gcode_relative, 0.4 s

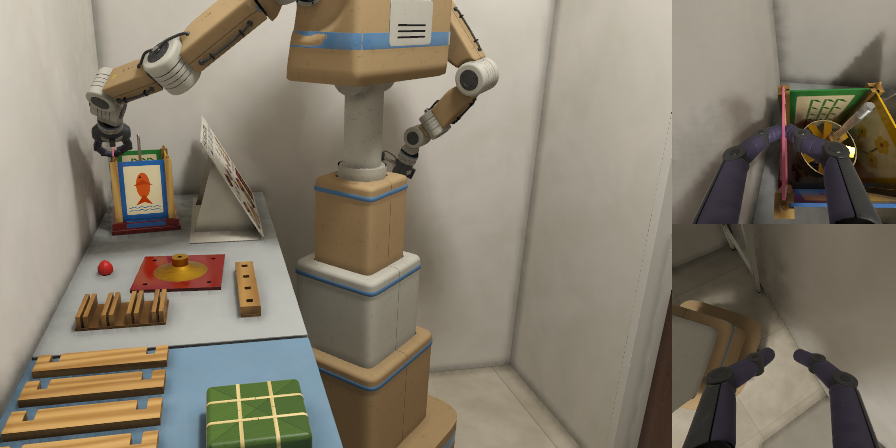R 122 -333 791, 41 -1 -91, 25 -96 12, 21, tips 0 -19 146, 0 19 147. L 576 343 985, 65 -41 -64, -54 -84 -1, 0, tips 0 7 145, 0 -7 146. Base. Camera -850 1271 1341, 56 -76 -32, -80 -60 2

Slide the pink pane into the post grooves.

T1 G91 G1 X0.0 Y0.0 Z0.0 A0.0 B0.0 C0.0 S20.9
T2 G91 G1 X-0.1 Y-0.2 Z-11.9
